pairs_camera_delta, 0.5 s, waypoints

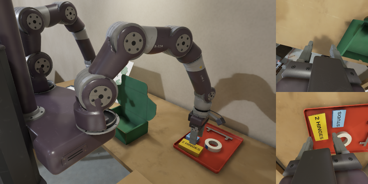R 263 205 814, -2 91 42, 63 -31 71, 63. L -252 34 1069, -2 91 42, 78 27 -57, 56. Base. Camera 1396, 2 -91 -41

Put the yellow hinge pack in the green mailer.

R: position x=+0 y=+58 z=+21 rotation rx=+0.0 ry=+0.6 rz=+0.3 | L: position x=+0 y=+0 z=+0 | base forward=+0 left=+0 turn_left=+0.0
